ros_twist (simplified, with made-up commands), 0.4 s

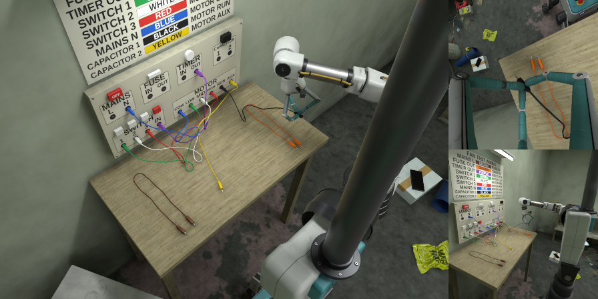R 426 -492 99, -30 -14 -94, 75 57 -33, 5, tips 0 -4 163, 11 4 168, -11 4 168. Base. Camera -17 295 1036, 44 -41 -80, -66 -75 1

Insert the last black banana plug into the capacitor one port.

twist: {linear: {x: 0.102, y: 0.062, z: 0.103}, angular: {x: -0.04, y: -0.34, z: 1.56}}
gripper: {position: 0.000}
thumb: {thumb_x: 0.000, thumb_y: 0.000, thumb_z: 0.000}
index: {index_x: 0.000, index_y: 0.000, index_z: 0.000}
middle: {middle_x: 0.000, middle_y: 0.000, middle_z: 0.000}
cmd_vel: {linear: {x: 0.000, y: 0.000}, angular: {z: 0.000}}
